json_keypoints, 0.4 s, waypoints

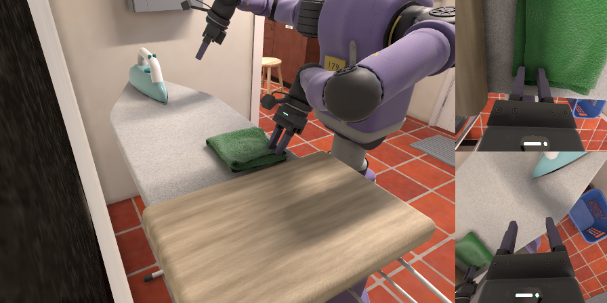R 282 -381 1052, 43 -25 -87, -50 -87 0, 48. L 256 -13 905, 46 -1 -89, -1 -100 0, 20. Camera 649 479 1273, -40 -75 -52, -88 47 0
{"right": {"points": [230.2, -351.0, 1156.3, 299.0, -351.3, 1052.3, 264.8, -410.1, 1052.1]}, "left": {"points": [200.9, -12.1, 1011.6, 255.7, -32.9, 905.0, 255.9, 7.5, 904.9]}}

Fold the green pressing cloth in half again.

{"right": {"points": [230.4, -350.8, 1156.5, 299.2, -351.0, 1052.4, 265.0, -409.9, 1052.2]}, "left": {"points": [201.3, -12.2, 1011.5, 256.0, -25.7, 904.7, 256.1, 0.7, 904.7]}}
